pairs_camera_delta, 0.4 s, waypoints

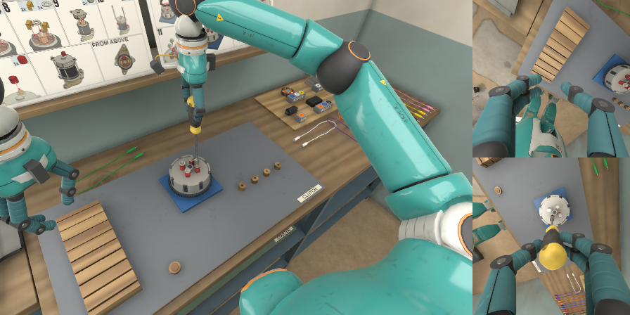R -97 -111 602, -8 68 73, -33 -71 62, 23, tips 0 -21 145, 12 21 146, -12 19 147. L -307 87 431, -9 68 72, 39 -65 66, 30, tips 0 24 145, 12 -23 147, -12 -23 147. Base. Camera 692, 9 -68 -73

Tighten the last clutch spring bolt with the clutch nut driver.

R: position x=-1 y=+2 z=+2 rotation rx=-3.6 ry=+28.1 rz=+29.7 grip=-15 thumb thumb_x=+0 thumb_y=+13 thumb_z=-4 index index_x=+0 index_y=-11 index_z=-4 middle middle_x=+0 middle_y=-9 middle_z=-2 | L: position x=+0 y=-1 z=+0 grip=-1 thumb thumb_x=+0 thumb_y=+0 thumb_z=+0 index index_x=+0 index_y=+1 index_z=+0
